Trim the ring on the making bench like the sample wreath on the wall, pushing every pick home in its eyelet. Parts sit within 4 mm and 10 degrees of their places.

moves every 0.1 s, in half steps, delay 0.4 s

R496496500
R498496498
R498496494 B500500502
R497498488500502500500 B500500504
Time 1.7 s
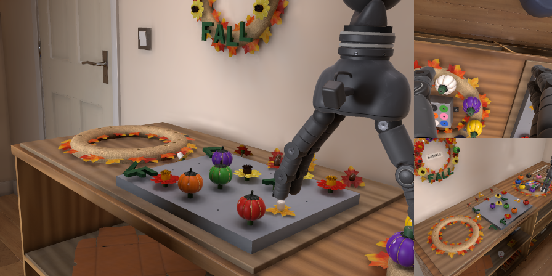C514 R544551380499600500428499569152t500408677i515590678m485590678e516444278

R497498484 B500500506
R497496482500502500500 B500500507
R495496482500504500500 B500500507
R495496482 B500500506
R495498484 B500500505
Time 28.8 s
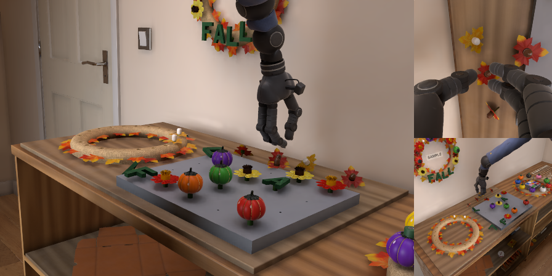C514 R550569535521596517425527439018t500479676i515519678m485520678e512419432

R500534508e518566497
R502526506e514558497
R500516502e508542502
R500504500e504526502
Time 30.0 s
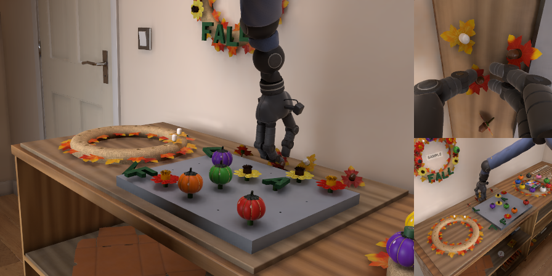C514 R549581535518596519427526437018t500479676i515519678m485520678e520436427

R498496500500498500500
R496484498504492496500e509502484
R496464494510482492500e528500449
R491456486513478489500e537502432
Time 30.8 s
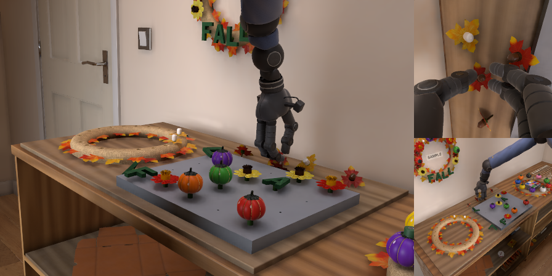C514 R549577535520595524432531434018t500479676i515519678m485520678e523435421

hold
hold
hold
hold
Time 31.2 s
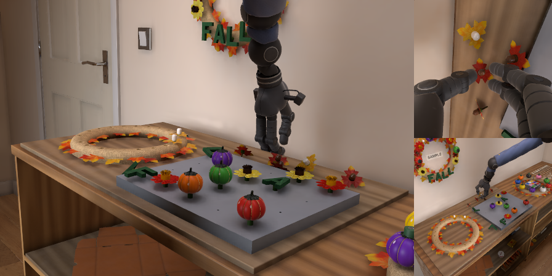C514 R547572533522592532441539429018t500479676i515519678m485520678e528436411

R500496498
hold
R498496500
hold
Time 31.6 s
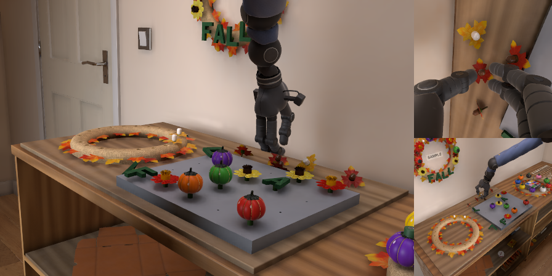C514 R547573533522592532441539429018t500479676i515519678m485520678e528436410

hold
R500510504e504530502
R502522510500500502500e508556502
R507532512500498502500e510570498
R507528512e508566498
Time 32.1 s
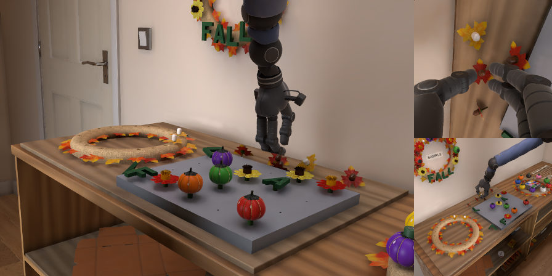C514 R548573533522592532441539429018t500479676i515519678m485520678e528436410

R502520506e504546500
R498510504e498522508
R496502504e496510510
Re498510506
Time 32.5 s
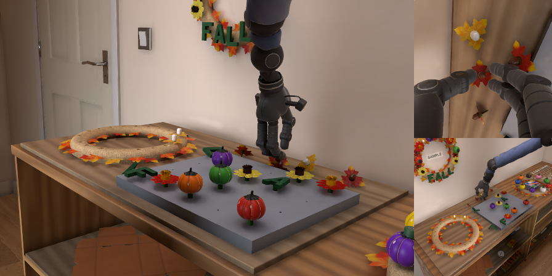C514 R549577534521592532441539429018t500479676i515519678m485520678e530444410

R498496500
hold
hold
hold
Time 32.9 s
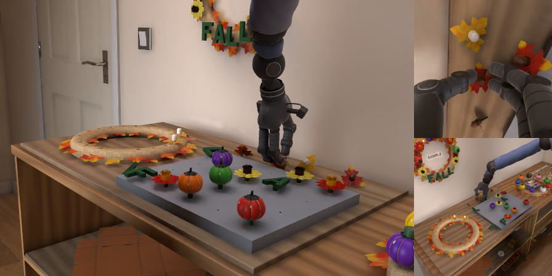C514 R549581536521592533441539429018t500479676i515519678m485520678e530449410

R496496502
hold
hold
hold
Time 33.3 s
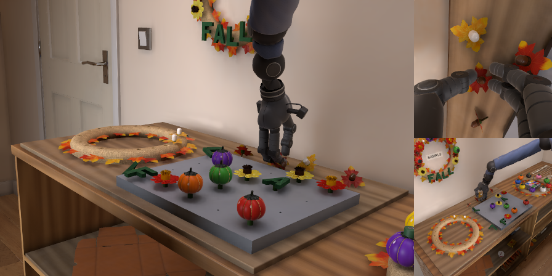C514 R550581536521592533441539429018t500479676i515519678m485520678e530449410

Rt500505500i500495500m500496500
hold
Ri500495500m500496500
R496496500t500504500i500496500m500496500
Rt500502500i500499500m500499500
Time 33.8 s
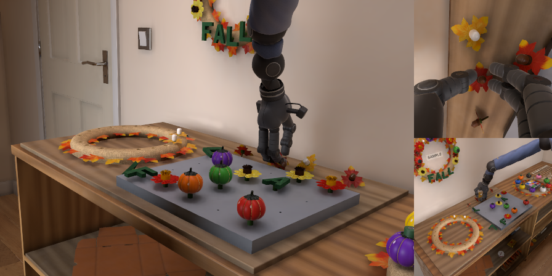C514 R550581536521592533442539429018t500479676i515519678m485520678e530449410

Rt500505498i500497498m500497499
Ri500497499
hold
Rt500502500m500497499
